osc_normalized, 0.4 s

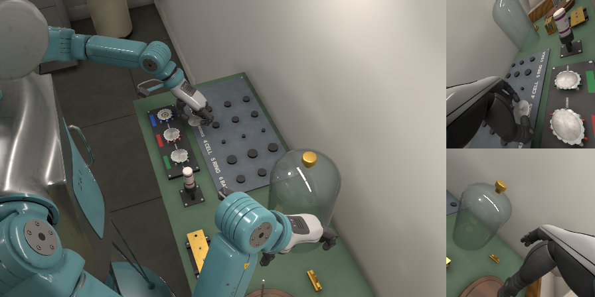R 478 -284 218, 0 0 -100, 100 0 0, 96, tips 15 -12 123, 21 106 124, 4 106 125. L 433 251 40, 0 -1 -100, -74 67 -1, 21, tips 17 -22 106, 17 -71 107, 6 -44 67. Base. Camera 261 -584 955, 18 61 -77, 94 -33 -4

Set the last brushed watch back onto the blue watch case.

[0.000, 0.000, 0.000, 0.000, 0.000, 0.000, -1.00, 0.000, 0.000, 0.000, 0.000, 0.000, 0.000, 0.000, 0.000, 0.000, -0.362, 0.415, -0.014, 0.009, -0.004, 0.020, 0.87, 0.000, 0.000, 0.000, 0.000, 0.000, 0.000, 0.000, 0.000, 0.000, 0.000, 0.000, 0.000]
